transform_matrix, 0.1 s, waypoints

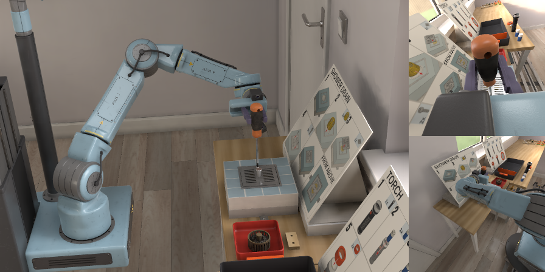R 591 -4 233, 11 -99 -6, -99 -11 1, 33. Base. Camera 404 -1583 1078, 1 87 -49, 100 -5 -5
matrix: 0.020 -0.994 0.109 0.591 -0.061 -0.110 -0.992 -0.004 0.998 0.013 -0.063 0.233; gripper: 0.033
base: 0.000 0.000 0.000

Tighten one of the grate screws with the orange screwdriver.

matrix: 0.001 -0.999 -0.038 0.591 -0.071 0.038 -0.997 -0.007 0.997 0.004 -0.071 0.227; gripper: 0.000
